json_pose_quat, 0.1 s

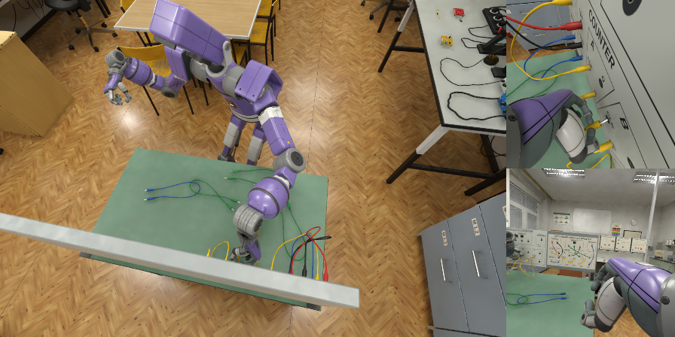R 377 -342 232, 21 63 -75, 88 21 42, 10, tips 18 29 107, 17 65 108, 6 44 74, -10 40 66. L 606 483 150, 63 -36 -69, 31 -70 65, 1, tips 19 -35 106, 22 -55 109, 6 -46 62, -10 -43 56. Base. Camera 650 629 1018, -37 -32 -87, -59 81 -4
{"right": {"position": [0.377, -0.342, 0.232], "rotation": [0.097, -0.531, -0.770, -0.340], "gripper": 0.010, "thumb": [0.018, 0.029, 0.107], "index": [0.017, 0.065, 0.108], "middle": [0.006, 0.044, 0.074], "ring": [-0.010, 0.040, 0.066]}, "left": {"position": [0.606, 0.483, 0.150], "rotation": [0.287, 0.880, 0.264, 0.271], "gripper": 0.001, "thumb": [0.019, -0.035, 0.106], "index": [0.022, -0.055, 0.109], "middle": [0.006, -0.046, 0.062], "ring": [-0.010, -0.043, 0.056]}, "base": [0.000, 0.000, 0.000]}

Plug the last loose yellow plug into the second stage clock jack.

{"left": {"position": [0.607, 0.484, 0.151], "gripper": 0.000, "thumb": [0.020, -0.047, 0.099], "index": [0.021, -0.044, 0.102], "middle": [0.006, -0.046, 0.061]}}
